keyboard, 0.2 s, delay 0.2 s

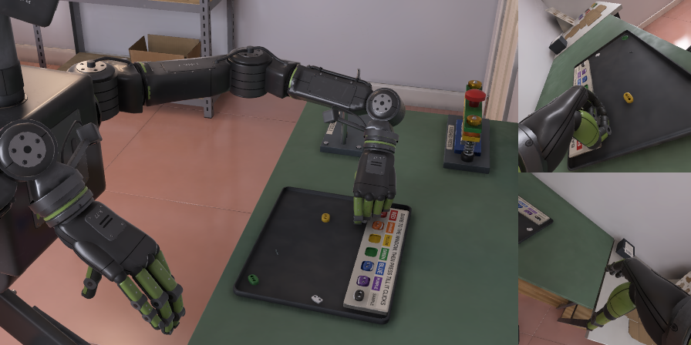R -152 578 657, 0 100 0, 94 0 -33, 96, tips 15 -12 123, 21 106 124, 4 106 125, -13 107 122, -28 104 102. L 193 787 1126, -8 100 -1, 19 2 98, 0, tips 17 -40 107, 19 -54 109, 7 -45 63, -10 -43 56, -22 -41 51. Base. Camera 789, 0 52 86, 100 0 0

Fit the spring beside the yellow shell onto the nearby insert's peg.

L> a2 w1
